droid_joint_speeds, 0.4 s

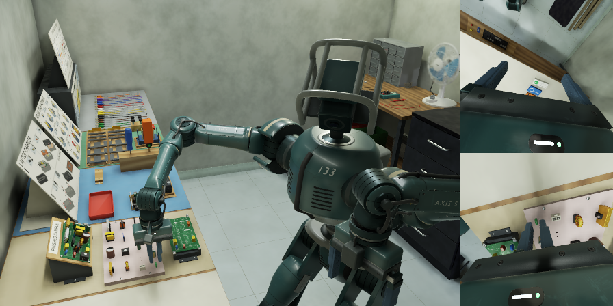R joints 99 45 -115 92 -84 71 -28, 496 -245 37, -1 0 -100, 96 -29 -1, 15. L joints -4 121 25 108 125 -97 28, 350 366 316, 0 0 -100, 0 100 0, 110. Torso joints 353. Base. Camera 869 710 865, -51 -75 -43, -83 56 0

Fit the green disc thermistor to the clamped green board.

[-0.02, -0.01, 0.00, -0.02, 0.00, -0.01, -0.01, 0.87, -0.01, 0.00, 0.00, -0.01, 0.00, 0.00, 0.00, 0.00, 0.000, 0.000, 0.000, 0.000]
